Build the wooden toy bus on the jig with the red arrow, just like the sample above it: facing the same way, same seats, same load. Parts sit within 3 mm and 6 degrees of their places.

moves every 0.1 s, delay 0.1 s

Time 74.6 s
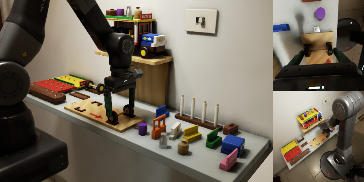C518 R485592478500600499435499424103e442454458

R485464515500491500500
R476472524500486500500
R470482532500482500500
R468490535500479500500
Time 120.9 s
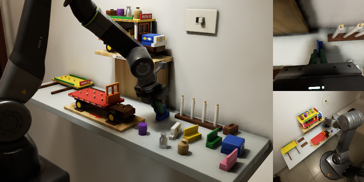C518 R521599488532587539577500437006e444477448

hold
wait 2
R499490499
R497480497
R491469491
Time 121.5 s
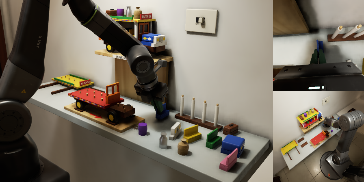C518 R521595487532587539578500437005e441476446

R486462484
R482456480
R479454480
R475454482
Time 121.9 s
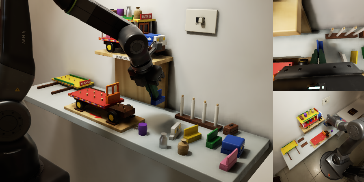C518 R515579480532586539577500437005e428472438

R471455485
R466461493
R460469502
R455483514500501500500
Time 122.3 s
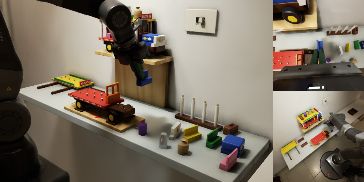C518 R499560476532586539577500437005e401470422

R452495524
R450502530500500501500
R449504531
R450508530501501501500
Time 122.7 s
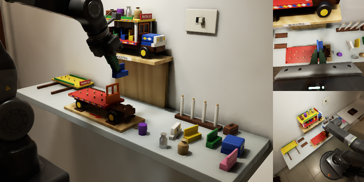C518 R477559487533587538576499435005e395472408

R454513528
R465523522
R478530514
R489529508
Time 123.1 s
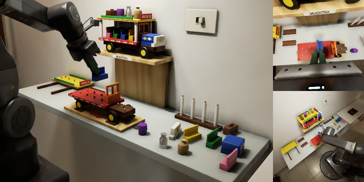C518 R461568496533586538576500435005e402472405

R496522503
R499512501
hold
hold
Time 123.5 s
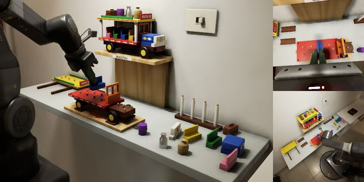C518 R460574497532586538576500435005e403471409

hold
R500500500
hold
R501501500
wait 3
R500505501500501500500
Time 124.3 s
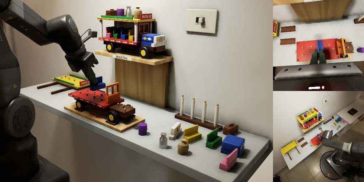C518 R460574497532587538576500435005e404471410

R500510501499502500500
R500512501
R500510501
R500508500
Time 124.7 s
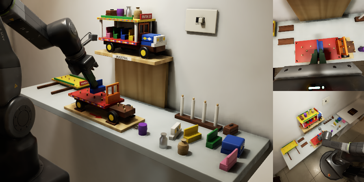C518 R460578497533587537575500433005e405470414

R500506499
R500504500
R500503500
hold
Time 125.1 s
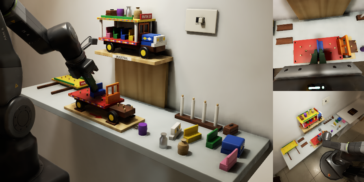C518 R460581497533587537575500434005e406470416

hold
hold
R500503500
R500505500500500500515
R500504500500500500510
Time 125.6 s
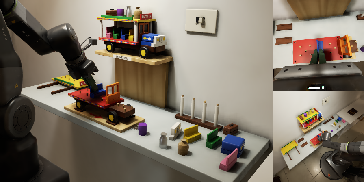C518 R460582497533587537575500434005e406470417

R500501500
hold
hold
hold
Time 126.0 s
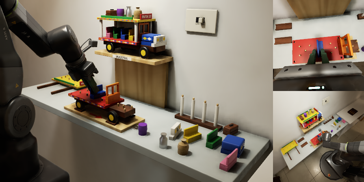C518 R460583497533587537575500434015e406470418

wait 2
R500491500
R501480500
R504469497
R510463494499501501503
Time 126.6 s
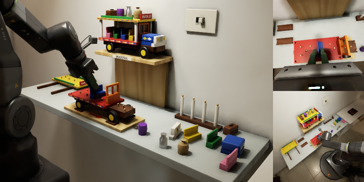C518 R460578497533587537575500434015e405470414

R522468487498502503500
R534479480496502505500
R542491475495503507500
R546500472494504507500
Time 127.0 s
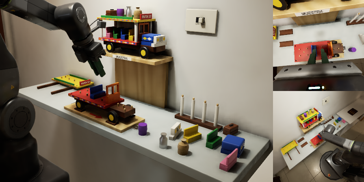C518 R472565490529590533573502432018e399471412

R549507471494504506500
R549512470494504506500
R549515470493504507500
R548516471493504507500
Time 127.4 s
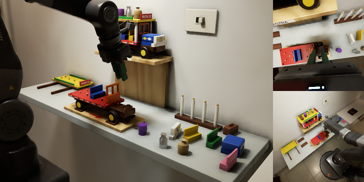C518 R493568478520595525569504428018e410469428

R548518471493504506500
R547519470493504506500
R546521470494504506500
R546521471494504505500
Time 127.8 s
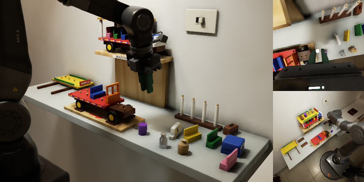C518 R511574467512598516566504425018e426471436

R546522471493504505500
R545522471493504505500
R541522474494504505500
R535520478495503504500
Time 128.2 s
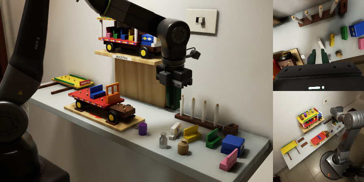C518 R534585453503600505560502420018e455480441

R523518485496502502500
R511515491497502501500
R503508497
hold
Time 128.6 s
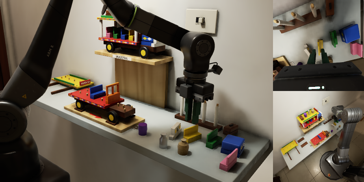C518 R543592447499600500558501418018e464485442

R499499500
hold
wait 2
R498499500
R497498500
